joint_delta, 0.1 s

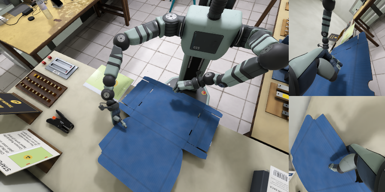R joints 93 52 64 65 14 -31 43, 667 -290 860, 40 91 -9, 42 -27 -86, 19, tips 13 24 105, 17 55 106, 4 55 105, -11 55 102. L joints 122 3 26 132 -37 37 -79, 355 -89 848, 19 -39 -90, -33 84 -44, 0, tips 17 -37 67, 15 -39 104, 5 -36 63, -9 -34 56. Torso joints 639. Base. Camera 821 -71 1606, -44 -21 -87, -33 94 -6

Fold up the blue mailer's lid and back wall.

R501501500502500501500499t500500500i501498499m500501501r500501500 L456505512478468577474500t501500501i500500501m500500500r500501500 B500500500
